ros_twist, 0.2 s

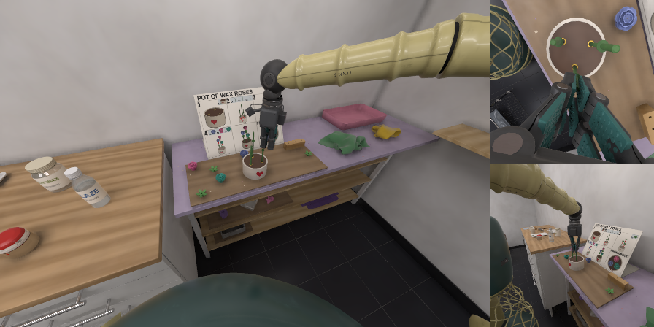R 650 64 167, -1 0 -100, 99 -14 -1, 5. Camera 131 20 527, 72 18 -67, 25 -97 0

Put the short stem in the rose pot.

twist: {linear: {x: 0.000, y: 0.004, z: -0.023}, angular: {x: 0.00, y: 0.00, z: 0.00}}
gripper: {position: 0.000}
